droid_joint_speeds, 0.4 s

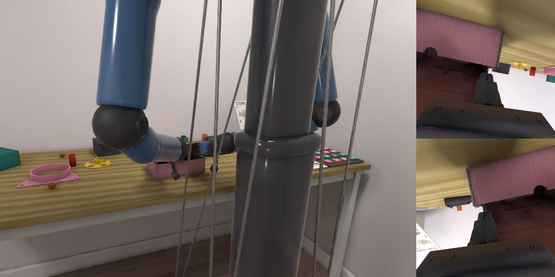R joints -43 -24 96 -76 -42 94, 414 -99 878, 92 -2 -39, 3 100 3, 2. L joints -43 -24 95 -76 -40 93, 417 94 877, 92 -1 -39, 0 100 -3, 2. Torso joints 782. Base. Camera -475 365 1194, 84 -47 -25, -48 -88 3

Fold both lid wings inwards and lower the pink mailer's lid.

[-0.04, -0.02, 0.04, 0.02, -0.04, -0.01, 0.82, 0.00, 0.00, 0.00, 0.00, 0.00, 0.00, 1.00, 0.000, 0.000, 0.000, 0.000]
